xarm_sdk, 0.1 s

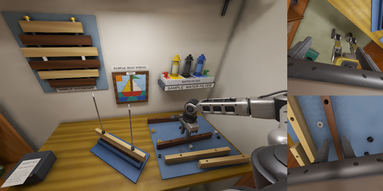R 333 -472 87, -1 0 -100, 94 -34 0, 31. L 330 219 446, 0 0 -100, 0 -100 0, 110. Base. Head -32 29. Camera 117 -48 579, 74 -47 -48, -53 -85 0
right.set_servo_cartesian([332.6, -472.3, 87.3, -179.8, 0.2, 70.2])
right.set_gripper_position(243)
left.set_servo_cartesian([330.1, 219.3, 445.8, 180.0, 0.0, 0.1])
left.set_gripper_position(850)
base.move(0.0, 0.0, 0.0)
head.move(-32.1, 28.7)

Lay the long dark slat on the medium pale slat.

right.set_servo_cartesian([333.0, -471.9, 80.1, -179.9, 0.3, 70.2])
left.set_servo_cartesian([329.9, 219.4, 445.8, 180.0, 0.0, 0.1])
base.move(0.0, -0.1, 0.0)
